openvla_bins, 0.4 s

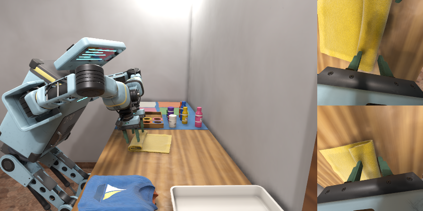R -132 178 1092, 19 93 31, -98 15 14, 46. L -120 147 1233, 16 98 8, -98 15 12, 47. Base. Camera 455, 2 -98 -22

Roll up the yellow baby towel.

127 139 130 129 129 125 92 126 139 131 127 129 124 94 128 128 128
